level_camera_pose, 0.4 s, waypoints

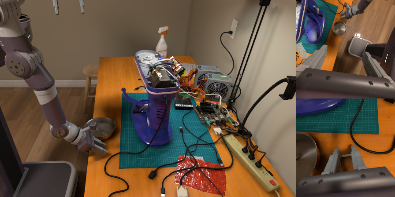R -167 733 704, 67 72 21, 31 -1 -95, 31. L -326 225 1011, 13 92 -37, -97 3 -25, 94. Camera 1499, 2 55 84, 100 -4 0
R458683426567572521531499405031 L419556503513592463403503475094

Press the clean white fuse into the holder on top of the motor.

R458666426567572521531499405000 L419556503513592462403503475094
